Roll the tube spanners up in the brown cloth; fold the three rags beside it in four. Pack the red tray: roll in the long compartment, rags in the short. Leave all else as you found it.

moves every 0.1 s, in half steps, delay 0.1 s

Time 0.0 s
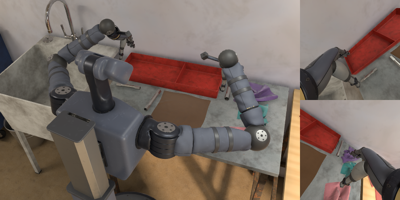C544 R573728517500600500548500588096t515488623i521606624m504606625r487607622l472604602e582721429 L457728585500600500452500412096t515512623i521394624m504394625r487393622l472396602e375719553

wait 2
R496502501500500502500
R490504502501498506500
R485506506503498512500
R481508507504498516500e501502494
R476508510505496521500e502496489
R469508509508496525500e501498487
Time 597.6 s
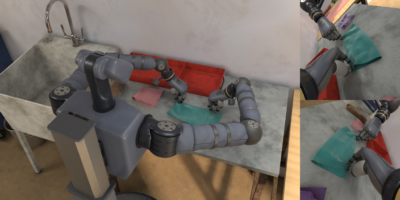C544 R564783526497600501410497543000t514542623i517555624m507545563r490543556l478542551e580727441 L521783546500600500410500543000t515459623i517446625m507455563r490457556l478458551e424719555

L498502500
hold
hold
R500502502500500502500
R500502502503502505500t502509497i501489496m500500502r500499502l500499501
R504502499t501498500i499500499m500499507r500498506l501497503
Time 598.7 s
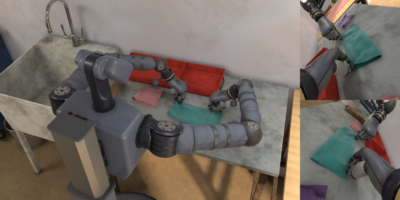C544 R566783525495600503410494544008t515532624i515565626m506543573r490541562l478539558e580728440 L521783546500600500410500543000t515459623i517446625m507455563r490457556l478458551e423719555

R509502496t500488501r500500502
Rt500491501r500500502
R502504500
Rr500500501
R502504500t499496501
hold
Rt499497502
Rt499498501 L496500501501502506500t502489496i502512495m500500502r499501502l500501501
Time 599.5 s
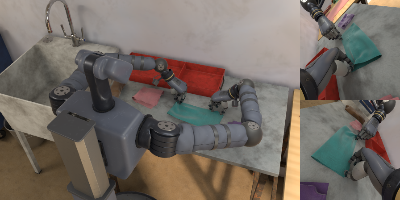C544 R567782525495600503410494544017t515523624i515568626m506543574r490540566l478539560e580728440 L521783546500600500410500543000t515459623i517446625m507455563r490457556l478458551e423719555

Rt499498501 L490498500502502510500t501500500i500502499m500503504r500501503l501501503
L488498503502500508500t500512501i498490500m500501509r500502508l501502507
Rt499499501 L489498505t500509501i499494500m500500508r500501505l500501504
Rt499499500 L487500507t501516501i499486500l500501502
L487498507t500505500i499495500r500500502l500500502
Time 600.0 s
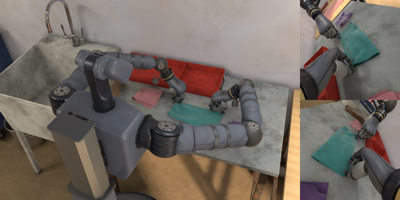C544 R567782525495600503410494544016t515525625i515568626m506543574r490540566l478539560e580728439 L518782547495600502410495544005t515467624i515439625m507457572r490459562l478460557e422718556

Rt499499500 L487498507t500506500i499494500m499500502
L487500507r500500502
Rt498500500 L487500507m500500501r500500502l501500501
L487500507i500499500
L487500505t500501500r500501501
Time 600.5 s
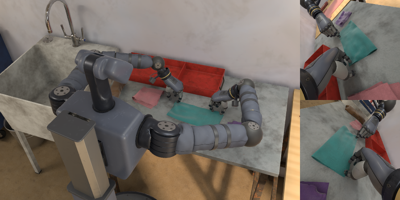C544 R567782525495600503410494544016t515525625i515568626m506543574r490540566l478539560e580728439 L515782549495600502410495544016t515475624i515432625m506456574r490459565l478460559e419718557

Rt499500500 L489500505l500501501
L491498506
Rt499501500 L491496506
L493492504
L495486503e492486502
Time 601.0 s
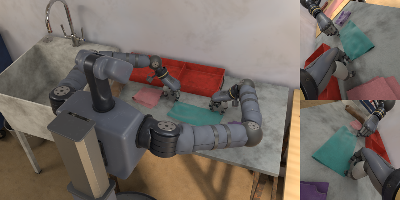C544 R567782525495600503410494544015t515525625i515568626m506543574r490540566l478539560e580728439 L511781550495600502410495544017t515475624i515431625m507456574r490460566l479461560e416717557

Rt499501499 L497482503e499480502
Re500496502 L499482502e495486503
L498490500
hold
hold
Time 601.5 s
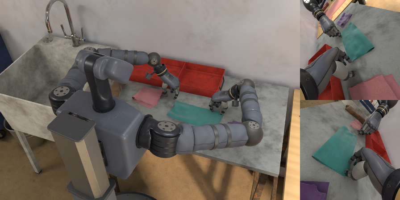C544 R568782525495600503410494544014t515526624i515568626m506543574r490540566l478539560e580727439 L511778551495600502410495544017t515475624i515431625m507456574r490460566l479461560e415714558

hold
R500500500 L493490504t500501500i500499500
R498494500500500498500t499499501i500501500 L483480508500498498500
R496490501 L478476510499498496500
R494488499498500499500t500498501i500502500 L475476508499498496500t500501500i500499500
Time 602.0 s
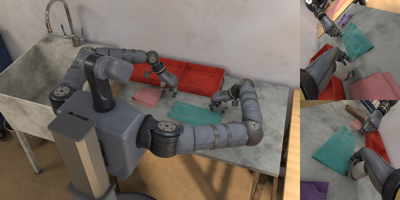C544 R567782525496600502410495544015t514525625i515568626m506543574r490540566l478539560e580726439 L508774552497600501410496543018t515476624i515431625m507456574r490460566l479461560e411713558

R494488499498500499500t501499500 L471474507499498496500
R494488499500500498500t501498500i500502500 L469474509499498496500t500501500i500498500
R491490498500500498500 L469474508497498497500
R489490497500500498500t500498500i500502500 L466474506498498499500t500502500
R487492497500500498500t500498500i500502500 L463474507500496500500
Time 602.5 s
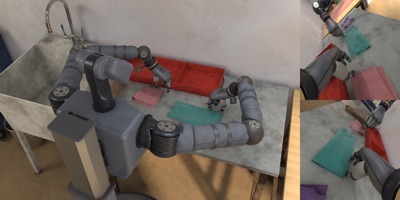C544 R565779524497600501410497544018t515523625i515570626m506544575r490540566l478539560e581725439 L500768554500600500409500541019t515477624i515429625m507456574r490460566l479461560e402712559

R483494496498500499500t500497500i500503500e501498496 L460476506500496500500i500499500e460480497
R472494494498500499500e502492493 L460478504500496500500
R464494494499500496500t501497500i500503500e502494493 L457478502500496500500t501501500i500499500
R457494494i500503500e502494493 L452478499500496500500
R453496493t500497500e501500496 L452480497500496500500t500502500i500499500
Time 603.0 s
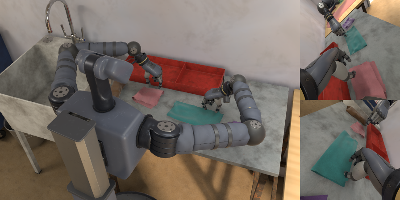C544 R558777523500600500410500544024t515520625i515574626m506544575r490540566l478539560e581724438 L489761555500600500407500537022t515479624i515428625m507456574r490460566l479461560e391707558

R451496493500500498500t500497500i500503500e501500496 L452480497498494500500t500501500
R453498493t500497500e501498496 L452482497t500501500i500498500
R457498494t500497500i500503500 L452482497500496502500t500501500i500499500
R463498492t500497500 L452482497500496502500i500499500
R468500495 L454484497500496500500
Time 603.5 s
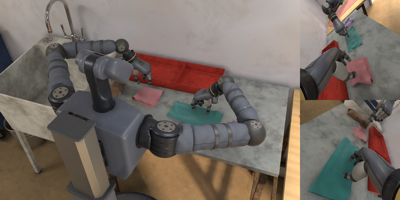C544 R545776521501600500410501544031t515515625i515578626m506544575r490540566l478539560e581723437 L474756554500600500406500533024t515480624i515426625m507456574r490460566l479461560e374705554

R474502496 L454484499500496500500t500501500i500499500
R479502497 L457484500500496500500
R481504496 L459486500498496500500t500501500i500499500
R483506498 L458488498498496500500t500501500
R485506497 L460488497500496500500t500501500i500499500
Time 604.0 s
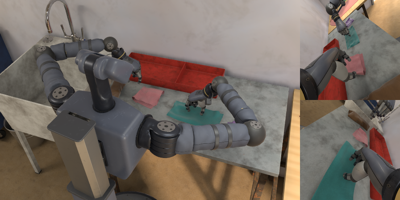C544 R539777520501600500410501544032t515514625i515579626m506544575r490540566l478539560e581724437 L462752554500600500404500529026t515481624i515425625m507456574r490460566l479461560e362705548

R487506499 L463488499500496502500
R489508498 L467490498500496502500t500501500
R491508498 L469492499500496500500
R494506499 L473492500
L484496500
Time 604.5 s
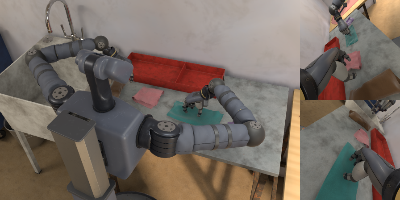C544 R536779520501600500410501544032t515514625i515579626m506544575r490540566l478539560e581725437 L453749554500600500403500526027t515482624i515424625m507456574r490460566l479461560e354705543

hold
hold
hold
R500504498
R499506496
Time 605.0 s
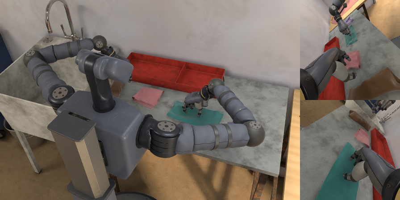C544 R536780520501600500410501544032t515514625i515579626m506544575r490540566l478539560e581725437 L452749554500600500403500526027t515482624i515424625m507456574r490460566l479461560e354705543

R499508496498502499500
R499510496
R499510496
R499508496
hold
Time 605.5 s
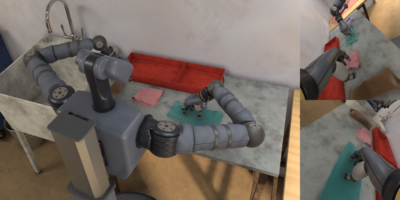C544 R536782519502600499411502545032t515514625i515579626m506544575r490540566l478539560e581726437 L452749554500600500403500526027t515482624i515424625m507456574r490460566l479461560e354705543

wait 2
R500502500
R500504500
R502506500
R500506500
R501506498t500504500i500497500
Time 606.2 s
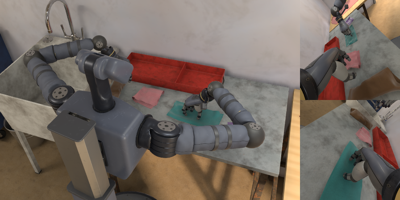C544 R536783519501600499411502545032t515514625i515579626m506544575r490540566l478539560e581726437 L452749554500600500403500526027t515482624i515424625m507456574r490460566l479461560e354705543

R503506497t500509499i500492499m500500498r500500499l501500498
R505508497t501516498i501485498m500500497r500500497
R507508496t502522495i503478495m500500497l501500497
R507508496t502522495i503479495m500500497r500500497
R505506497t501513497i501488497m500500497r500500497l501500497
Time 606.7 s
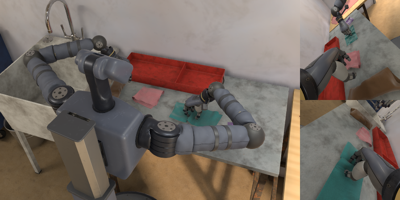C544 R537783518501600499411502545005t516533622i517561622m506543571r490540563l479539557e581727436 L452749554500600500403500526027t515482624i515424625m507456574r490460566l479461560e354705543

R505506497t500506499i500494499m500500497
R505506497t500501500i500498500m500500497r500500497l500500498
R507508496t500502500i500497500m500500497r500501497l500500498
R509510496t500500501i500499501m500500497l500500498
R509510494t500505499i500493499m500500497r500501498l500501498
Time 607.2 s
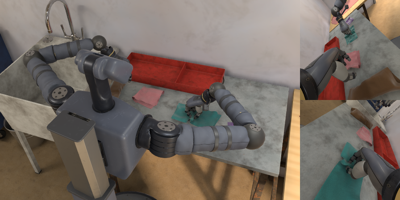C544 R538784518501600499411502545000t516537621i517559623m506544567r490540559l479539554e581727435 L452749554500600500403500526027t515482624i515424625m507456574r490460566l479461560e354705543

R509510494t500506499i500492498r500501498
R509512496t501513496i502486495m500501498l500501499
R509512496t501513496i502485495r500501499l500501499
R509512494t501514495m500501499r500501499
R509510494t502513495i502486495l500501499
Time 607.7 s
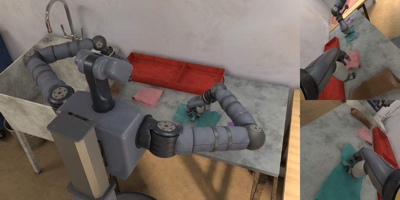C544 R539784517501600499411502545000t515540621i517556623m506544563r490542557l478541552e581727434 L452749554500600500403500526027t515482624i515424625m507456574r490460566l479461560e354705543

R509512496t502513495
R509512496t502514495i503485494
R509512494
R509512494
R509512494i502484494
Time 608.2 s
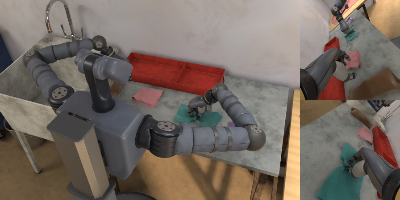C544 R541783517501600499411501545000t515541622i517556623m506545563r490542556l478542551e581726433 L452749554500600500403500526027t515482624i515424625m507456574r490460566l479461560e354705543

hold
Rt502514494
Rt502515494i502484493
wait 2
R506504499
R504496499
R502488500
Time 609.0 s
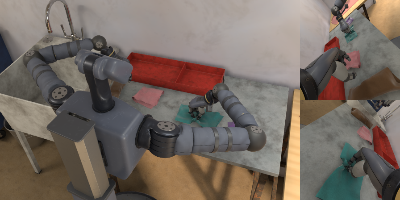C544 R541783516501600499411502545000t515541622i516555623m506545563r490542556l478542551e582726433 L452749554500600500403500526027t515482624i515424625m507456574r490460566l479461560e354705543

R501480498 L500498500
R500474498
R500474500i503484493
R500476500
R500478500
